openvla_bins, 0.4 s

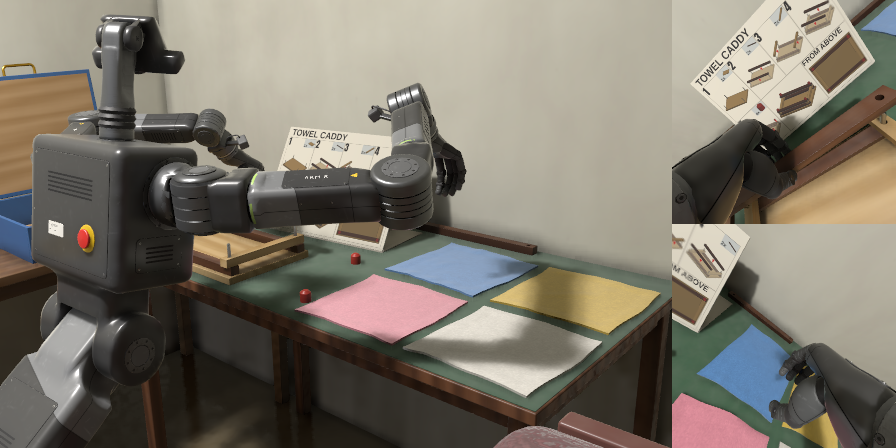R 206 -68 1515, 3 96 28, 68 -23 70, 39, tips 15 20 124, 21 74 125, 4 74 125, -13 74 122, -28 76 109. L -218 -66 1844, 2 96 29, -69 22 -69, 18, tips 16 -29 124, 22 -62 125, 4 -62 125, -12 -62 121, -28 -59 109. Base. Camera 1349, -3 -96 -29

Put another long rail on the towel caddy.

128 128 128 128 128 128 104 128 128 128 128 128 128 128 128 128 128 128 128 128 128 128 129 132 129 128 129 129 10 128 128 128 128 128 128 128 128 128 128 128 128 128 128 128 128 128 128
